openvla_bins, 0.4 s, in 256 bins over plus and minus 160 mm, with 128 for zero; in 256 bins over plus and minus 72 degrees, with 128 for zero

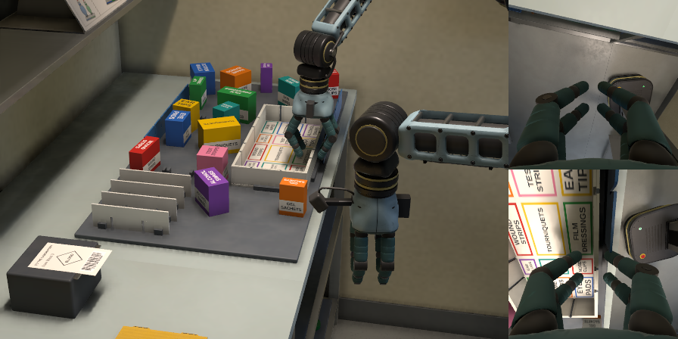R 122 -45 1777, 0 89 45, 98 10 -18, 30, tips 19 -23 131, 19 23 131, -19 23 131, -19 -23 131. L 168 146 1219, 0 89 45, 3 -45 89, 11, tips 19 14 131, 19 -14 131, -19 -14 131, -19 14 131. Base. Camera 810, 0 -89 -45

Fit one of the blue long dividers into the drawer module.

127 127 127 128 128 128 69 128 128 128 128 128 128 128 128 128 128 128 128 128 128 128 128 128 128 26 128 128 128 128 128 128 128 128 128 128 128 128 128 128 128
